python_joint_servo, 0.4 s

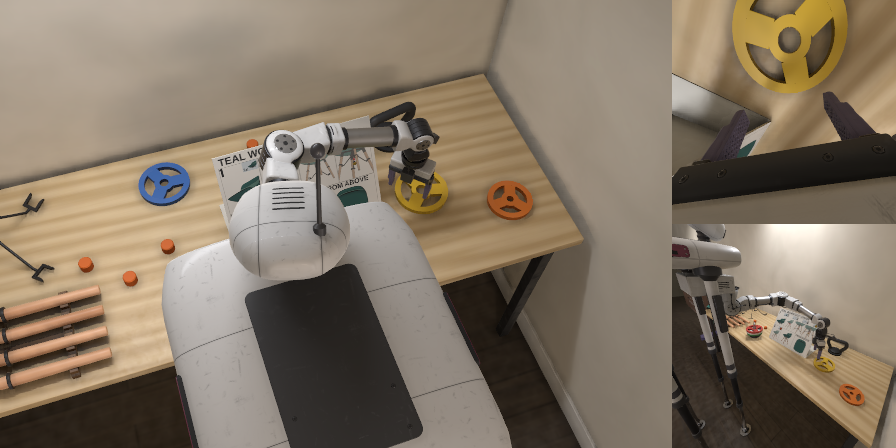R joints 10 94 103 84 85 77 -48, 603 -452 813, 1 0 -100, -71 -70 0, 90. Torso joints 618. Base. Camera -388 144 2395, 50 -20 -84, -33 -94 2
arm.servo_j([0.182, 1.635, 1.804, 1.467, 1.487, 1.344, -0.842])
arm.gripper.move(0.090)
torso.move(0.618)
base.move(0.000, 0.000, 0.000)

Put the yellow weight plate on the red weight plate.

arm.servo_j([0.344, 1.562, 1.815, 1.168, 1.489, 1.332, -0.720])
